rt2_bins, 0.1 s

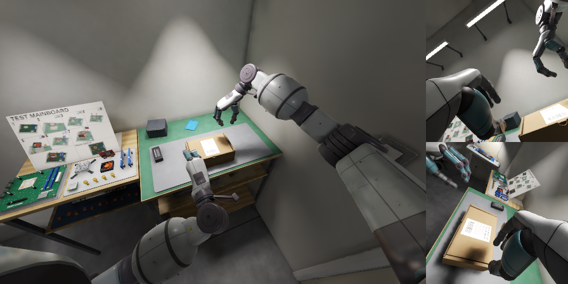R 761 1 1068, 3 -7 -100, -18 98 -7, 35, tips 21 30 153, 30 86 154, 6 86 154. L 495 133 1044, 74 39 -55, -44 -34 -83, 38, tips 21 -29 153, 30 -88 154, 5 -87 154. Base. Camera 108 8 1552, 71 7 -70, 10 -99 0

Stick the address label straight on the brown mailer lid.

1 128 128 128 128 128 128 179 128 128 128 128 128 128 128 128 128 128 128 128 128 128 128 173 128 128 128 128 128 128 128 128 128 128 128 128
